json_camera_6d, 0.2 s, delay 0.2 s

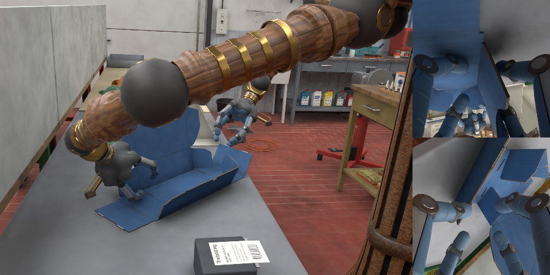R 70 3 1408, -52 78 -35, -56 -62 -54, 54, tips 0 -33 176, 42 0 179, 0 41 179, -42 0 179. L -208 130 1167, 36 45 82, -92 34 21, 64, tips 0 42 178, 42 3 179, 0 -42 179, -42 0 179. Base. Camera 558, 6 -94 -33
{"right": {"position": [0.070, 0.003, 1.408], "rotation": [0.641, 0.086, -0.763, -0.564, -0.622, -0.544], "gripper": 0.054, "thumb": [0.000, -0.033, 0.176], "index": [0.042, 0.000, 0.179], "middle": [0.000, 0.041, 0.179], "ring": [-0.042, 0.000, 0.179]}, "left": {"position": [-0.208, 0.130, 1.167], "rotation": [0.185, 0.826, -0.533, -0.915, 0.342, 0.213], "gripper": 0.064, "thumb": [0.000, 0.042, 0.178], "index": [0.042, 0.003, 0.179], "middle": [0.000, -0.042, 0.179], "ring": [-0.042, 0.000, 0.179]}, "base": [0.000, 0.000, 0.000]}

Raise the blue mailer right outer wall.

{"right": {"position": [0.036, 0.001, 1.367], "rotation": [0.637, 0.102, -0.764, -0.581, -0.588, -0.562], "gripper": 0.062, "thumb": [0.000, -0.041, 0.179], "index": [0.042, 0.000, 0.179], "middle": [0.000, 0.042, 0.179], "ring": [-0.042, 0.000, 0.179]}, "left": {"position": [-0.207, 0.141, 1.174], "rotation": [0.179, 0.843, -0.507, -0.917, 0.330, 0.225], "gripper": 0.064, "thumb": [0.000, 0.042, 0.178], "index": [0.074, 0.017, 0.183], "middle": [0.000, -0.042, 0.179], "ring": [-0.042, -0.005, 0.179]}, "base": [0.000, 0.000, 0.000]}
